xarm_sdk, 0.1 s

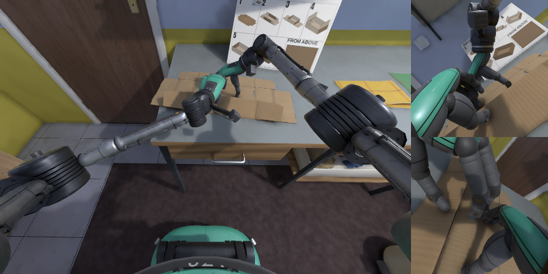R 691 -81 795, 1 3 -100, 35 94 3, 96, tips 16 -10 122, 21 104 125, 4 107 125, -13 107 121, -28 104 102. L 623 -55 844, 58 -21 -79, -74 28 -62, 33, tips 15 -23 124, 21 -71 125, 4 -71 126, -13 -72 122, -27 -74 110. Base. Head 0 44. Camera 164 1 1218, 57 0 -82, 0 -100 0
right.set_servo_cartesian([691.5, -80.5, 795.2, 178.4, 0.0, 159.4])
right.set_gripper_position(850)
right.move_thumb(16.2, -10.4, 122.1)
right.move_index(20.9, 104.1, 124.8)
right.move_middle(4.2, 106.8, 125.0)
right.move_ring(-12.6, 107.0, 121.3)
right.move_little(-28.1, 104.2, 101.9)
left.set_servo_cartesian([623.3, -55.3, 844.1, -142.0, 0.2, -110.5])
left.set_gripper_position(293)
left.move_thumb(15.2, -23.2, 124.0)
left.move_index(21.1, -71.3, 125.3)
left.move_middle(4.0, -71.3, 125.7)
left.move_ring(-12.6, -72.1, 121.8)
left.move_little(-27.3, -73.6, 109.5)
base.move(0.0, 0.0, 0.0)
head.move(0.0, 44.0)

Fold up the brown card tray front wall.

right.set_servo_cartesian([692.2, -82.1, 787.8, 178.5, -0.3, 159.5])
right.move_thumb(14.2, -8.2, 123.0)
right.move_index(20.8, 105.7, 124.9)
right.move_middle(3.2, 102.8, 127.0)
right.move_ring(-12.8, 106.2, 121.4)
right.move_little(-28.0, 104.1, 102.6)
left.set_servo_cartesian([627.1, -56.2, 839.8, -141.8, 0.1, -110.5])
left.set_gripper_position(290)
left.move_thumb(17.2, -23.2, 125.0)
left.move_index(21.1, -71.4, 125.3)
left.move_middle(4.0, -71.4, 125.7)
left.move_ring(-12.6, -72.0, 121.7)
left.move_little(-27.3, -73.8, 109.5)
base.move(0.0, -0.1, 0.0)
